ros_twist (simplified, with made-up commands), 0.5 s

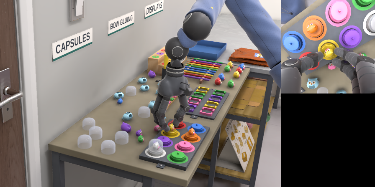R 503 -527 831, 1 0 -100, 97 -24 1, 24, tips 0 -24 177, 15 25 178, -15 21 177. Base. Camera 1520 265 1452, -68 -63 -37, -69 72 5

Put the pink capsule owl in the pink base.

twist: {linear: {x: 0.001, y: -0.060, z: 0.018}, angular: {x: -0.01, y: 0.00, z: 0.23}}
gripper: {position: 0.029}
thumb: {thumb_x: 0.000, thumb_y: -0.003, thumb_z: 0.000}
index: {index_x: 0.000, index_y: 0.003, index_z: 0.002}
middle: {middle_x: 0.000, middle_y: 0.005, middle_z: 0.000}
cmd_vel: {linear: {x: 0.000, y: 0.000}, angular: {z: 0.000}}
